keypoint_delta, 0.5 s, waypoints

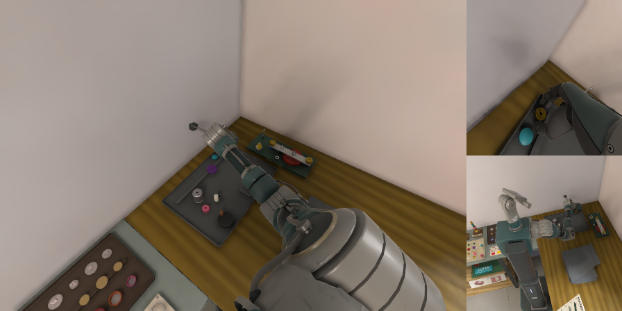R -44 661 629, -10 99 10, 45 -4 89, 37, tips 15 21 125, 23 73 126, 6 73 125, -10 40 66, -21 39 60. Base. Head -46 48. Camera 683, 0 75 67, 100 0 0

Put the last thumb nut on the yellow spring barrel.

R500503500504500507497501494t500505500i500495500m500496500r500500499l500500500 B500500500
